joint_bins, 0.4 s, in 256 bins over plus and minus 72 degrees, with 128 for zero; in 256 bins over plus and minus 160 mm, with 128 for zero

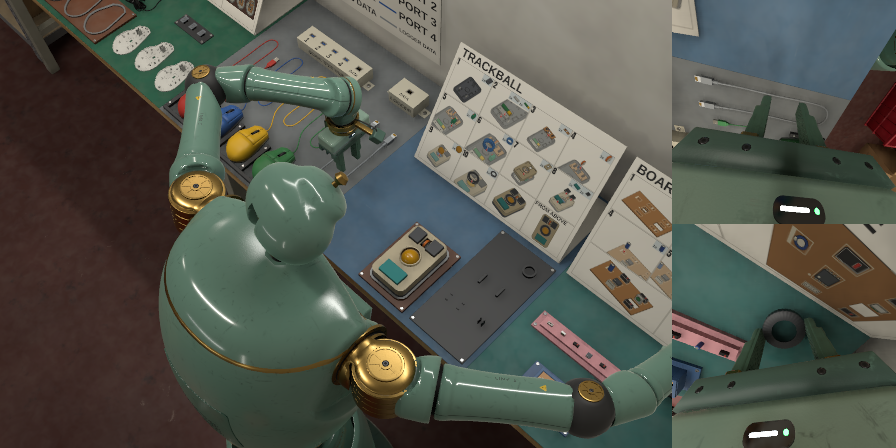R joints 96 57 -101 50 -109 90 -77, 558 -555 21, 0 0 -100, 69 -73 0, 56. L joints 93 55 -80 119 126 -117 13, 449 237 116, 0 -1 -100, -100 -2 0, 36. Torso joints 247. Base. Camera -205 -614 1551, 31 44 -84, 72 -68 -9

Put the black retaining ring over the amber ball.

139 132 126 138 122 138 129 107 128 128 128 128 128 128 128 83 128 128 128 128
